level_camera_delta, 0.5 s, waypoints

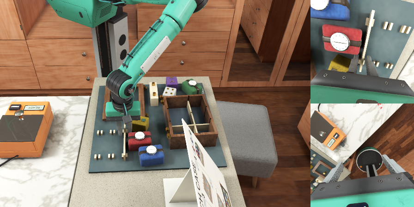R -576 449 925, 0 100 0, -84 0 54, 110. L -96 759 718, 0 100 0, -100 0 -7, 22. Base. Camera 796, 1 66 75, 100 -1 0

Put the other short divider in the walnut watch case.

R500500500500500500500 L500495500499499501478 B500500499
